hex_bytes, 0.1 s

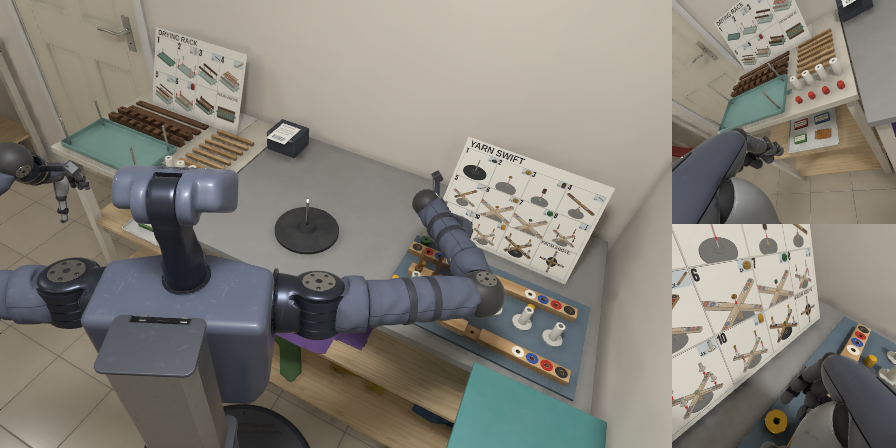R 401 924 930, 8 93 36, 98 -1 -21, 26, tips 15 19 125, 15 75 125, 6 43 75, -10 40 66, -21 39 60. L -580 766 831, 0 100 0, -1 0 -100, 96, tips 15 12 123, 21 -106 124, 4 -106 125, -13 -107 122, -28 -104 102. Base. Camera 1009, 5 69 72, 100 -7 0

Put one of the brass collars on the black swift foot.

7CD86588E80A80180BBBC800800800800800800800800800800800800800800800800800800800800800000800800800800800800800800800800800800800800800800800800
